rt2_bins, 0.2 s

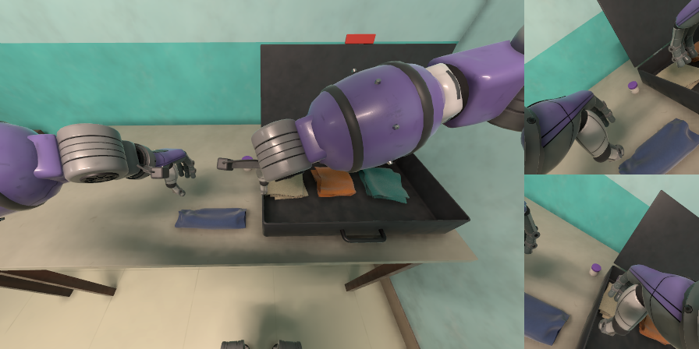R 448 -5 167, 0 6 -100, 100 -6 0, 43, tips 15 18 125, 21 76 125, 4 76 126, -13 77 122. L 450 202 158, 0 -6 -100, -99 11 -1, 44, tips 15 -18 124, 21 -76 126, 4 -76 125, -12 -77 122. Base. Head 0 49. Camera 161 0 521, 66 0 -75, 0 -100 0

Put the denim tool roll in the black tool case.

0 116 157 117 129 126 125 140 128 128 128 128 128 128 128 128 128 128 128 128 115 146 113 126 128 126 140 128 128 128 128 128 128 128 128 128 128 128 128 128 128 128 128 128
